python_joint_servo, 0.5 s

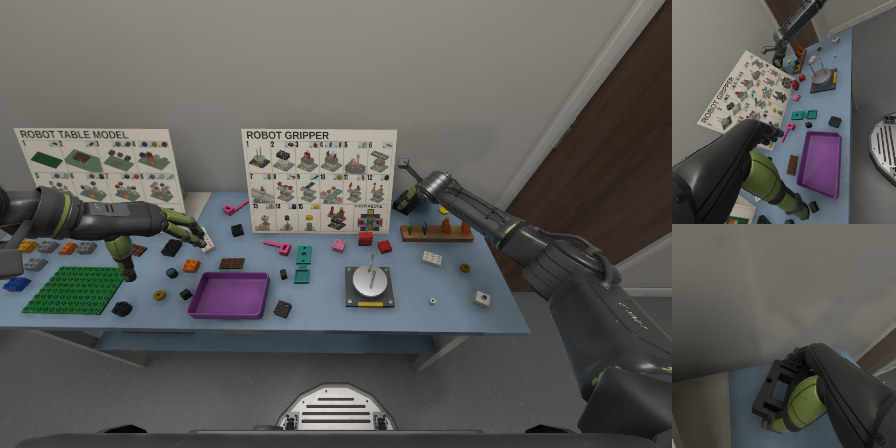R joints 61 31 -69 64 31 -53 90, 693 -240 847, 26 30 -92, 77 -63 1, 78, tips 16 1 125, 20 94 125, 4 94 125, -13 94 122, -27 92 108. L joints 79 96 -71 129 108 -61 -20, 337 304 1039, 0 0 -100, -63 77 0, 96, tips 15 12 123, 21 -106 124, 4 -106 125, -13 -107 122, -28 -104 102. Torso joints 435. Base. Head 0 49. Camera 101 1 1401, 66 0 -75, 0 -100 0
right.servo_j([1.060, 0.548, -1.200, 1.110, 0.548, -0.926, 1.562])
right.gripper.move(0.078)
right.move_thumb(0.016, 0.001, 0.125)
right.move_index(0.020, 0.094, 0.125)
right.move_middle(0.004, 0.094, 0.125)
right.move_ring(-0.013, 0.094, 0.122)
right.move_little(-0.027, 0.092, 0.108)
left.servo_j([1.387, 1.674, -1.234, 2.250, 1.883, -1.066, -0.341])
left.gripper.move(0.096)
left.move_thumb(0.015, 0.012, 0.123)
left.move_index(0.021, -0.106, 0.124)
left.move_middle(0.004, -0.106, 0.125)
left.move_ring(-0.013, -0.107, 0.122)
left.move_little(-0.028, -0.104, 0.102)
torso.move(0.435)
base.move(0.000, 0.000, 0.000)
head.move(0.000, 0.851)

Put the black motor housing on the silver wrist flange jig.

right.servo_j([1.116, 0.673, -1.190, 1.321, 0.686, -0.983, 1.423])
right.gripper.move(0.063)
right.move_thumb(0.015, 0.034, 0.122)
right.move_index(0.020, 0.075, 0.125)
right.move_middle(0.004, 0.085, 0.125)
right.move_ring(-0.012, 0.088, 0.122)
right.move_little(-0.027, 0.093, 0.108)
left.servo_j([1.386, 1.676, -1.235, 2.251, 1.883, -1.065, -0.342])
head.move(-0.002, 0.850)
